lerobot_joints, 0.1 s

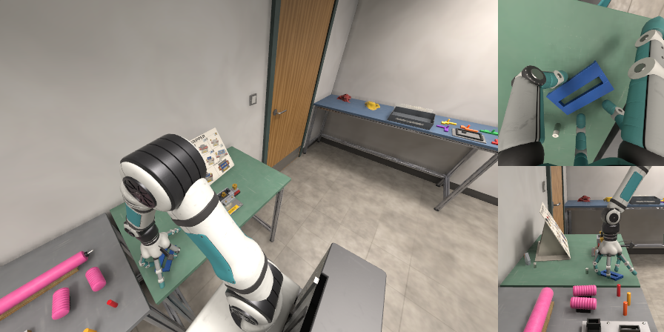R joints -12 21 126 0 33 -29, 472 86 25, 1 0 -100, 77 64 1, 77, tips 0 -46 146, 112 -36 130, 28 38 147, -28 38 146, -112 -37 129. Torso joints 673. Base. Camera -6 119 771, 47 -63 -63, -80 -60 0
{"j1.pos": -11.5, "j2.pos": 21.1, "j3.pos": 125.7, "j4.pos": 0.3, "j5.pos": 32.6, "j6.pos": -28.6, "grip.pos": 49, "thumb_x.pos": 0.0, "thumb_y.pos": -46.4, "thumb_z.pos": 146.3, "index_x.pos": 111.6, "index_y.pos": -36.3, "index_z.pos": 130.3, "middle_x.pos": 27.7, "middle_y.pos": 38.1, "middle_z.pos": 146.5, "ring_x.pos": -27.6, "ring_y.pos": 37.8, "ring_z.pos": 146.3, "little_x.pos": -112.5, "little_y.pos": -36.7, "little_z.pos": 129.3, "t1.pos": 672.5, "forward.pos": 0.0, "left.pos": 0.0, "turn_left.pos": 0.0}

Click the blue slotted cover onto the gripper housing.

{"j1.pos": -11.6, "j2.pos": 22.7, "j3.pos": 125.5, "j4.pos": 0.2, "j5.pos": 31.8, "j6.pos": -28.5, "grip.pos": 49, "thumb_x.pos": 0.0, "thumb_y.pos": -45.7, "thumb_z.pos": 147.0, "index_x.pos": 113.9, "index_y.pos": -37.1, "index_z.pos": 128.0, "middle_x.pos": 27.8, "middle_y.pos": 38.1, "middle_z.pos": 146.5, "ring_x.pos": -27.6, "ring_y.pos": 37.8, "ring_z.pos": 146.2, "little_x.pos": -112.8, "little_y.pos": -37.1, "little_z.pos": 129.1, "t1.pos": 672.6, "forward.pos": 0.0, "left.pos": 0.0, "turn_left.pos": 0.0}
